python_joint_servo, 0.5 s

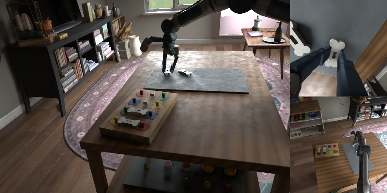R joints 22 66 50 6 57 53, 759 -271 30, 15 3 -99, 97 21 15, 23. Torso joints 153. Base. Camera 483 920 529, 29 -83 -47, -96 -28 -8
arm.servo_j([0.382, 1.153, 0.870, 0.097, 0.992, 0.926])
arm.gripper.move(0.023)
torso.move(0.153)
base.move(0.000, 0.000, 0.000)

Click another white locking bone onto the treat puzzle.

arm.servo_j([0.309, 1.040, 0.956, 0.112, 1.039, 0.786])
arm.gripper.move(0.000)
